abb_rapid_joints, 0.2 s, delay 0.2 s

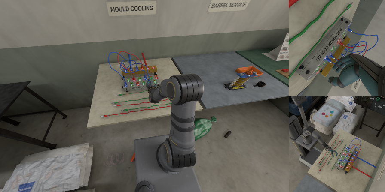R joints 3 24 9 129 13 -49 -91, 566 -12 122, 70 -65 -30, 67 74 -3, 21, tips 13 22 104, 20 56 105, 5 57 105. Torso joints 559. Base. Head -9 52. Camera 13 146 675, 62 -9 -78, -15 -99 0
MoveAbsJ [3.3,24.2,9.1,128.9,13.3,-48.8,-90.6], vmax, fine, tool0;
g_MoveTo 21.3;
Set_thumb [12.7,22.5,104.3];
Set_index [20.3,56.1,105.1];
Set_middle [5.3,56.6,105.0];
Set_torso [558.5];
Set_base [0.0,0.0,0.0];
Set_head [-8.5,51.5];

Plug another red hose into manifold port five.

MoveAbsJ [13.6,15.4,6.2,128.8,8.9,-25.4,-78.8], vmax, fine, tool0;
g_MoveTo 21.2;
Set_thumb [12.6,22.6,104.3];
Set_index [19.5,56.6,105.1];
Set_middle [5.2,56.5,104.9];
Set_base [0.1,-0.1,0.0];
